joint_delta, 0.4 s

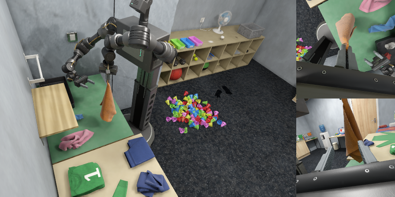R joints 26 42 -48 80 -57 59 10, 408 -162 1056, -12 98 16, 99 12 0, 59. L joints 125 3 -115 120 -53 19 -120, 400 41 1226, 0 0 -100, 56 -83 1, 3. Torso joints 935. Base. Camera 1062 803 2058, -61 -39 -69, -64 75 15

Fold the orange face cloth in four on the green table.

R544491431454491454462500 L507495491501510501216497 B500500500
